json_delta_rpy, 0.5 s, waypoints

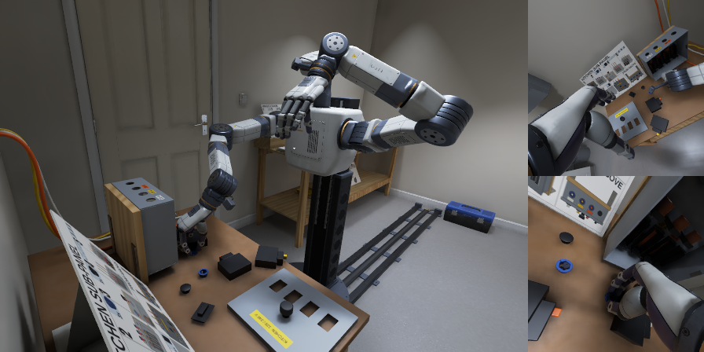R 687 23 18, 0 0 -100, 97 -25 0, 15, tips 15 28 125, 24 58 126, 6 59 126, -10 40 66, -22 39 60. L 492 231 393, 0 0 -100, -100 0 0, 96, tips 15 12 123, 21 -106 124, 4 -106 125, -13 -107 122, -28 -104 102. Base. Camera 1026 666 497, -67 -68 -32, -72 69 4

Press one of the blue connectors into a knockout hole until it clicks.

{"right": {"position": {"x": -0.1, "y": 0.0, "z": -0.4}, "grip": 0.00, "thumb": {"thumb_x": 0.0, "thumb_y": 8.6, "thumb_z": -1.9}, "index": {"index_x": -1.0, "index_y": -3.4, "index_z": -1.2}, "middle": {"middle_x": 0.0, "middle_y": -2.0, "middle_z": -1.3}, "ring": {"ring_x": 0.1, "ring_y": 0.9, "ring_z": -5.9}, "little": {"little_x": 0.3, "little_y": 1.1, "little_z": -5.7}}, "left": {"position": {"x": 0.1, "y": 0.0, "z": -0.1}}, "base": {"forward": -0.2, "left": 0.0, "turn_left": 0.0}}
